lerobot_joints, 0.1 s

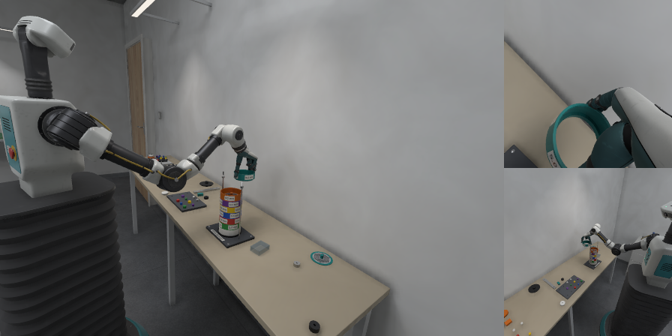R joints 50 17 78 14 -90 0, 623 -367 281, 1 0 -100, 100 -7 1, 96, tips 15 -14 122, 24 103 125, 6 98 126, -10 43 56, -22 42 51. Torso joints 405. Base. Camera -274 -1030 609, 79 55 -26, 58 -81 7
{"j1.pos": 49.6, "j2.pos": 17.2, "j3.pos": 78.3, "j4.pos": 14.1, "j5.pos": -90.4, "j6.pos": -0.4, "grip.pos": 100, "thumb_x.pos": 14.6, "thumb_y.pos": -13.7, "thumb_z.pos": 122.5, "index_x.pos": 23.6, "index_y.pos": 102.7, "index_z.pos": 125.2, "middle_x.pos": 5.5, "middle_y.pos": 98.1, "middle_z.pos": 125.8, "ring_x.pos": -10.0, "ring_y.pos": 43.4, "ring_z.pos": 55.6, "little_x.pos": -22.0, "little_y.pos": 41.9, "little_z.pos": 50.6, "t1.pos": 404.7, "forward.pos": 0.0, "left.pos": 0.0, "turn_left.pos": 0.0}

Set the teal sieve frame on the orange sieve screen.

{"j1.pos": 50.5, "j2.pos": 16.6, "j3.pos": 76.2, "j4.pos": 13.5, "j5.pos": -89.5, "j6.pos": -0.8, "grip.pos": 88, "thumb_x.pos": 15.6, "thumb_y.pos": 16.7, "thumb_z.pos": 127.5, "index_x.pos": 22.1, "index_y.pos": 91.1, "index_z.pos": 127.6, "middle_x.pos": 6.0, "middle_y.pos": 85.0, "middle_z.pos": 125.5, "ring_x.pos": -10.3, "ring_y.pos": 42.8, "ring_z.pos": 55.9, "little_x.pos": -21.6, "little_y.pos": 41.9, "little_z.pos": 50.9, "t1.pos": 404.6, "forward.pos": -17.5, "left.pos": 0.0, "turn_left.pos": -2.3}
